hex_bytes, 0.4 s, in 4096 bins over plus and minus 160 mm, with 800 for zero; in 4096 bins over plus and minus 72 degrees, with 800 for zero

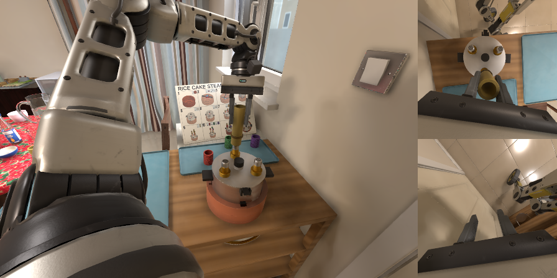R 387 296 -345, 0 100 0, -97 0 24, 44. L 86 214 437, -4 96 -29, -99 0 13, 31. Base. Head 55 33. Camera 490, 0 54 84, 100 0 0

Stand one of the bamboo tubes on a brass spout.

8008008008008008009917D97FC879800800800CEE800800800800800
